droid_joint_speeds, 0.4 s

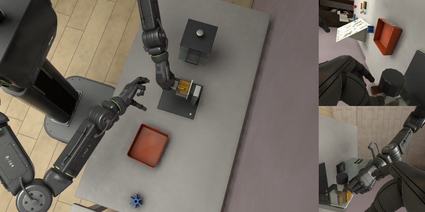R joints 62 47 -84 124 37 -28 -25, 463 6 268, 71 28 -64, -26 96 14, 81, tips 13 -11 103, 20 89 104, 5 90 105, -9 33 56, -18 32 50. L joints 75 50 -105 106 41 -18 -18, 535 109 172, 64 -1 -77, 1 100 0, 18, tips 13 -18 104, 13 -61 105, 5 -36 63, -8 -34 56, -18 -33 50. Torso joints 843. Base. Camera 601 -261 1251, -8 24 -97, 95 30 0

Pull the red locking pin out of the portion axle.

[0.00, 0.00, 0.00, 0.00, 0.00, 0.00, 0.00, 0.00, 0.000, 0.000, 0.000, 0.000, 0.000, 0.000, 0.000, 0.000, 0.000, 0.000, 0.000, 0.000, 0.000, 0.000, 0.000, 0.00, 0.00, 0.00, 0.00, 0.00, 0.00, 0.00, 0.86, 0.001, -0.014, 0.000, 0.000, 0.008, 0.000, 0.000, 0.000, 0.000, 0.000, 0.000, 0.000, 0.000, 0.000, 0.000, 0.000, 0.000, 0.000, 0.000]
